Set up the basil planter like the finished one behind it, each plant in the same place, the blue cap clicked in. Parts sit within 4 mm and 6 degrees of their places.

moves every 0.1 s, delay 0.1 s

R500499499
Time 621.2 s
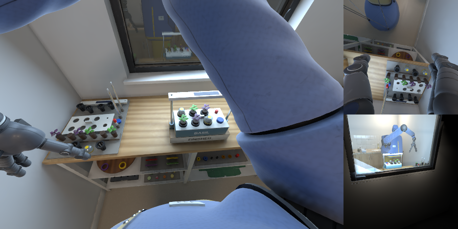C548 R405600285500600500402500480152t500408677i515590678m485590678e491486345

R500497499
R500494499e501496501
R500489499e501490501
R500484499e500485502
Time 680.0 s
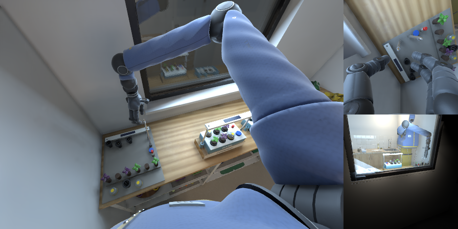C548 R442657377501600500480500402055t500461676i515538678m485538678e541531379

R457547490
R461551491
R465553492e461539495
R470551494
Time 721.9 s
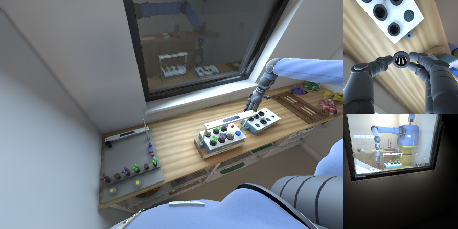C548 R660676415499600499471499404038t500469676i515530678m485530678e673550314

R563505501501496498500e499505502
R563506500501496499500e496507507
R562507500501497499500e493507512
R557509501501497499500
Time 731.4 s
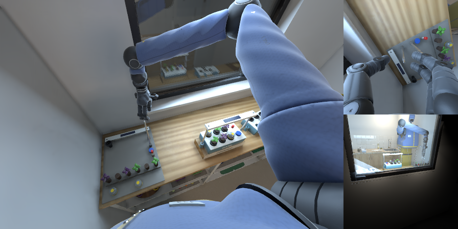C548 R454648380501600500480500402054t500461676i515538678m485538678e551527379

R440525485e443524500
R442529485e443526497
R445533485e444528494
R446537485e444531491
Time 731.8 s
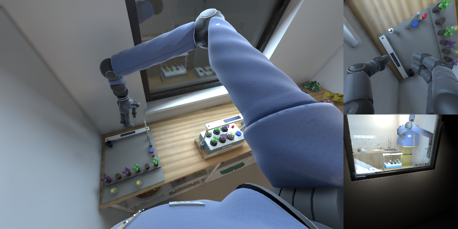C548 R428660374501600499480499402054t500461676i515538678m485538678e525537377

R447539486
R448540487
R450540487
R451540487
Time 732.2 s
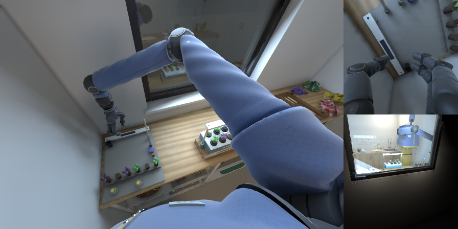C548 R406677369501600499480499402054t500461676i515538678m485538678e502551371

R454538488
R459534489e460535478
R466528491e468531480
R474523494
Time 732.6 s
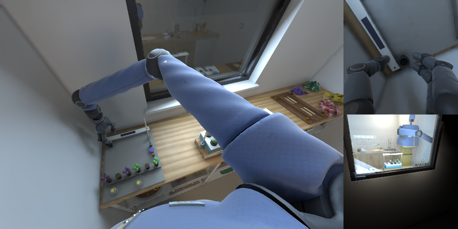C548 R387694364501600499480499402054t500461676i515538678m485538678e484566362

R483517496
R490509498
R497504498
R500500499
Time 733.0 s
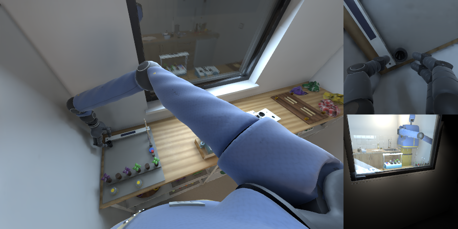C548 R380700363501600500480500402054t500461676i515538678m485538678e478569358

hold
hold
hold
hold
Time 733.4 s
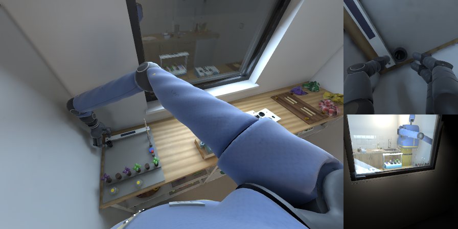C548 R379700363500600500480500402054t500461676i515538678m485538678e478570358

R502500500
hold
R502499500
hold
hold
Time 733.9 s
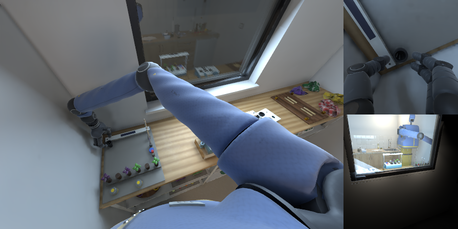C548 R380700363500600500480500402054t500461676i515538678m485538678e479570358

hold
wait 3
R500506500
R500513501
R500515500
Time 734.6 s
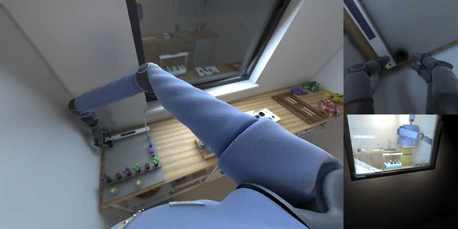C548 R380703363500600500480500402054t500461676i515538678m485538678e478572358

R500513499t500504500i500496500m500496500
R501510499t500505500i500495500m500495500
R501506499i500495500
R501502499t500505500i500495500m500495500
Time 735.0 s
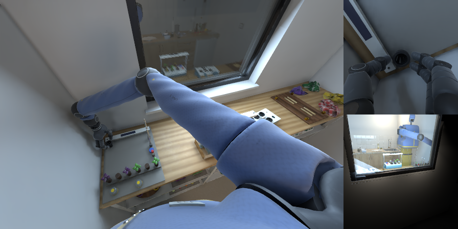C548 R380708363500600500480500402046t500465676i515534678m485534678e477575357

R501500499t500505500i500495500m500495500
Rt500505500i500495500m500495500
Rt500499500i500499500m500495500
Rt500501500i500499500m500499500
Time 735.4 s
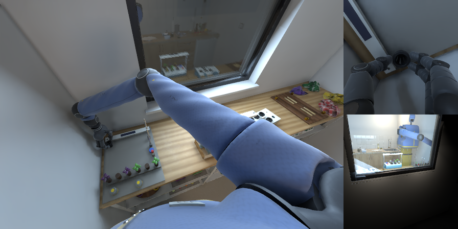C548 R380709363500600500480500402040t500468677i515531679m485529678e477576357

Rt500504499i500496499m500498499
R501498499t500509498i500494498m500497499
R505490501t500507498i500495498m500497499
R510482503
R520477507i500495499m500496499
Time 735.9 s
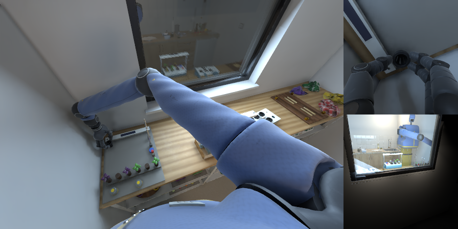C548 R381706364500600500480500402039t500469676i515531678m485529678e480573359

R529476510i500494499e527481519
R537473515t500506499e535477522
R543470517t500507499i500493499m500495499
R548467519t500508498
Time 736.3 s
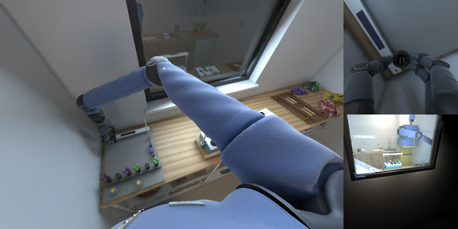C548 R394696369500600501480501402039t500469676i515531678m485529678e495563368

R551466520
R550464523i500493498
R549462526e548471515
R546461528e544468511
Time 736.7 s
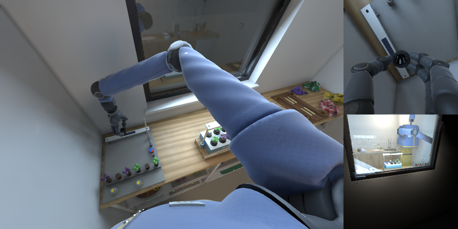C548 R415681378499600501480500402038t500469676i515531678m485529678e518551377

R544460530
R542461532
R541462533
R546468529
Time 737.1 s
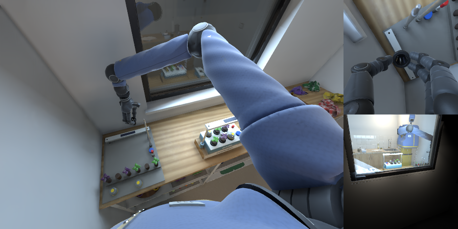C548 R434664392499600500480500402038t500469676i515531678m485529678e537538380

R553475525e549483502
R560484519e553485500
R562491514
R564498509
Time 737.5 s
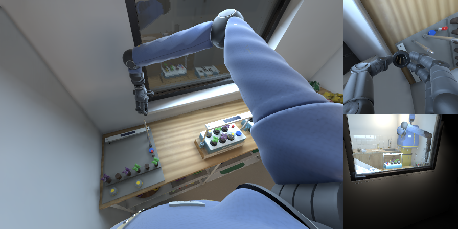C548 R458655402499600500480500402038t500469676i515531678m485529678e561532380

R564501507
R564504504e555499492
R564506502
R564507501
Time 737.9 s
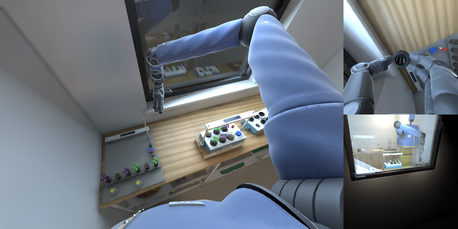C548 R486656405499600500480500402038t500469676i515531678m485529678e586531376

R564508501
R564509501e551505484
R564509502e549505482
R564509503e551506479
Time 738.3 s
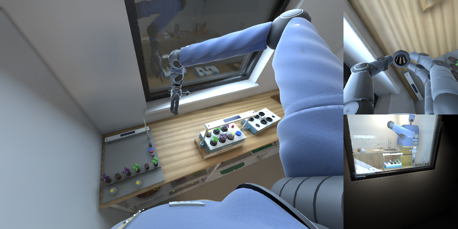C548 R511660406500600500480500402038t500469676i515531678m485529678e604533371

R564509502e550509477
R564508503e546507476
R564509504e543506475
R563509505
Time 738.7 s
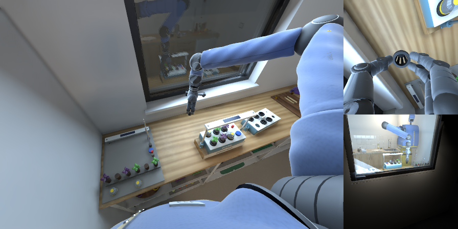C548 R543665408499600500480500402038t500469676i515531678m485529678e631535357

R563508505
R564508506
R564508507e534507473
R564508506e529506475
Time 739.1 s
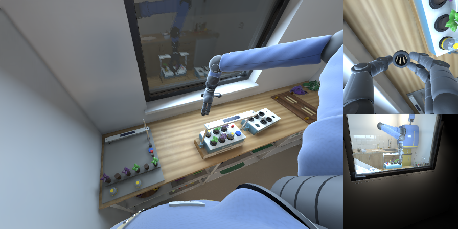C548 R571670411499600500480500402038t500469676i515531678m485529678e647539345

R563507506e529510474
R563508505e529519473
R563509503e527520474
R564508501e524513474
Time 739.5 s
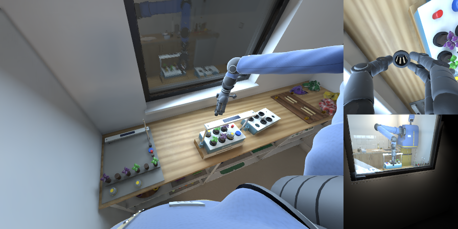C548 R599674414499600500480499402038t500469676i515531678m485529678e660545333

R564508499e522509474
R564509496e521510474
R563508493e518508477
R563509490e516508478
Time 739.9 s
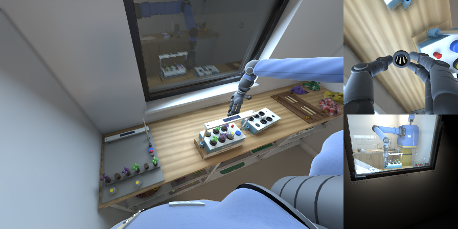C548 R627678413499600500480499402038t500469676i515531678m485529678e669548321

R563510487e517509475
R562509485501500499500e515510476
R561508484
R556508485e511513481
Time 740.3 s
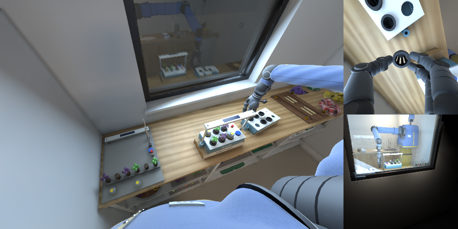C548 R654683408499600500481500402038t500469676i515531678m485529678e676552309

R550508485
R541506487
R531504490e503510494
R521503493
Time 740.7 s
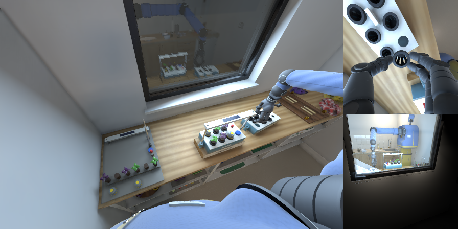C548 R675687402499600500481500402038t500469676i515531678m485529678e680556302

R514501494
R506499497
hold
R499498499
